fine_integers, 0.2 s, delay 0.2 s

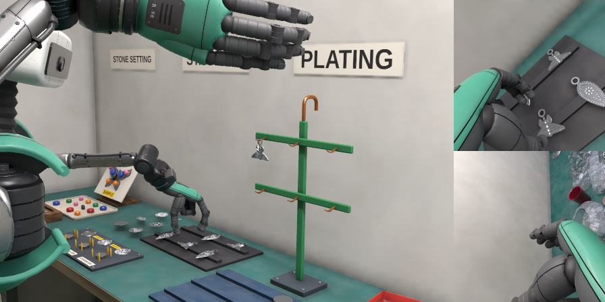R 339 -413 551, 97 24 -1, 23 -93 -27, 96, tips 15 -12 123, 21 106 124, 4 106 125, -13 107 122, -28 104 102. L 550 318 61, 2 0 -100, -100 -6 -2, 53, tips 15 -13 124, 24 -81 125, 6 -81 125, -10 -40 66, -22 -39 59. Base. Camera 28 -947 497, 44 88 -17, 90 -45 0
33896,-41275,55065,-20026,316,-19202,9600,1494,-1205,12306,2111,10565,12424,395,10633,12532,-1255,10669,12163,-2815,10436,10223,55009,31837,6127,-22810,21391,-294,5326,1539,-1254,12439,2374,-8085,12535,618,-8073,12499,-1005,-3995,6599,-2163,-3883,5924,0,0,0

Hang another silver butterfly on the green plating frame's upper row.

33869,-41292,55070,-20020,319,-19205,9600,1492,-1200,12307,2112,10562,12425,393,10631,12533,-1256,10666,12164,-2816,10434,10224,54954,31970,5801,-22795,21327,-307,5346,1547,-1235,12436,2375,-8068,12534,620,-8060,12498,-1010,-3991,6592,-2139,-3878,5926,-5,1,-2
